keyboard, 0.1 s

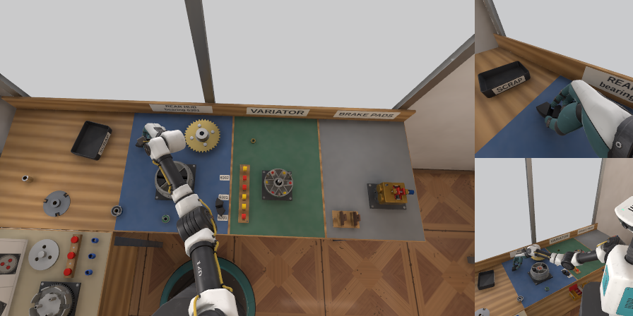R -371 1038 425, -56 81 -18, -31 0 95, 11, tips 15 27 124, 15 64 125, 6 44 67, -10 41 59, -21 41 53. Base. Camera 1074, 1 95 32, 100 -1 0

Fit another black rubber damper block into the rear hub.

> d6 r13 s8 e1 x11
